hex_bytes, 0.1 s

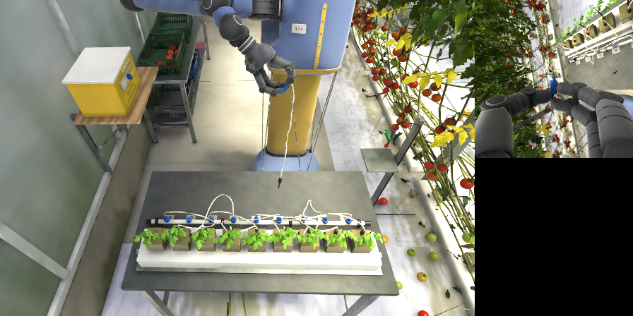R 142 619 825, 68 67 -30, -62 74 27, 3, tips 0 -16 159, 15 13 161, -15 6 161. Base. Camera 2056, -3 77 64, 100 4 0

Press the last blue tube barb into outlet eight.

82B8F988B86482888AFFF800800800800800800800800800800800800
